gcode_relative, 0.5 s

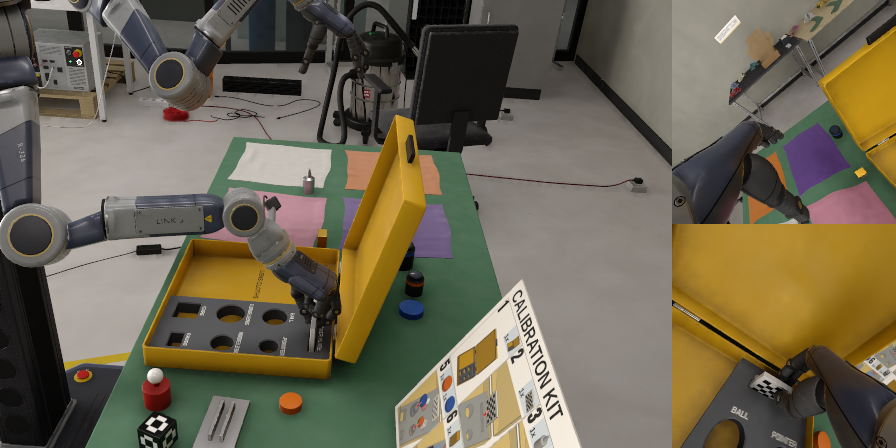R 581 -255 64, 3 0 -100, 100 -5 3, 3, tips 15 38 124, 24 55 125, 6 56 125, -10 43 56, -22 42 50. L 575 141 379, 0 0 -100, -100 0 0, 96, tips 15 12 123, 21 -106 124, 4 -106 125, -13 -107 122, -28 -104 102. Base. Camera 622 -1152 771, -1 87 -50, 100 5 6

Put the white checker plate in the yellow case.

T1 G91 G1 X-0.1 Y-0.6 Z-8.0 A0.0 B0.0 C0.0 S0.0
T1 M100 (thumb) 0.6 -5.1 2.8
T1 M100 (index) 0.5 2.7 1.6
T1 M100 (middle) 0.5 1.7 1.3
